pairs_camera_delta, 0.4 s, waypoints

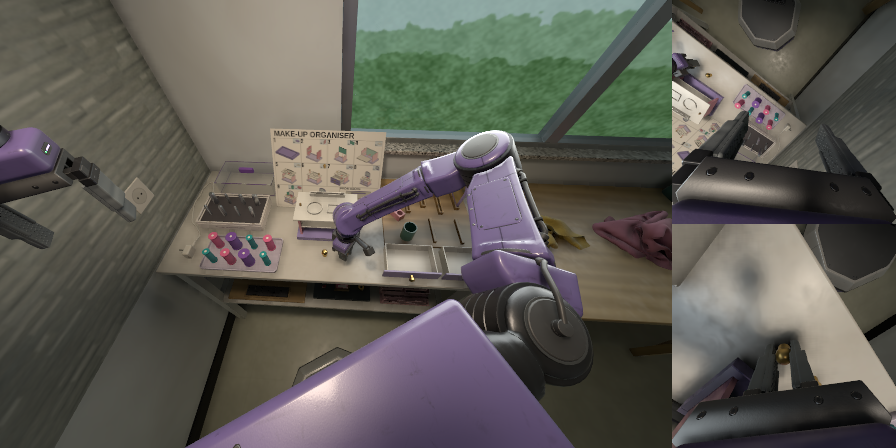R 33 106 792, 0 58 81, -54 68 -49, 20. L -355 -2 317, 0 58 81, -90 35 -25, 94. Base. Head -26 54. Camera 726, 0 -58 -81

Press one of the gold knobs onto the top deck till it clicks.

R: position x=+0 y=-23 z=-31 grip=-20 | L: position x=+0 y=+0 z=+0
